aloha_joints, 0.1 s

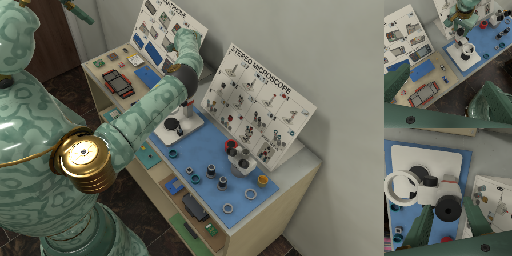R joints 98 4 -120 50 136 -83 148, 594 -81 191, 0 0 -100, 99 11 0, 46. L joints 93 54 -50 118 130 -106 -143, 453 175 496, 40 -46 -79, -85 -50 -14, 110. Torso joints 368. Base. Camera -123 -657 1139, 48 37 -80, 61 -79 0
[1.619, 0.937, -0.881, 2.055, 2.261, -1.855, -2.495, 1.00, 1.715, 0.075, -2.086, 0.865, 2.377, -1.451, 2.590, 0.42, 0.368, 0.000, 0.000, 0.000]

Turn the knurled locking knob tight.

[1.618, 0.937, -0.881, 2.055, 2.261, -1.855, -2.495, 1.00, 1.679, 0.099, -1.987, 0.875, 2.294, -1.499, 2.153, 0.42, 0.368, 0.000, 0.000, 0.000]
